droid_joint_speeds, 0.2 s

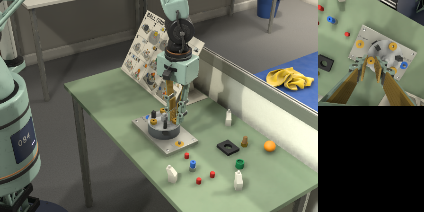R joints -25 42 125 1 13 136, 589 261 855, 0 0 -100, -93 37 0, 23. Torso joints 157. Base. Camera 865 -923 1693, -23 80 -55, 96 28 1

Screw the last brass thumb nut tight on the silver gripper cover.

[0.01, 0.00, 0.00, 0.04, 0.00, 1.51, 0.92, 0.000, 0.000, 0.000, 0.00]
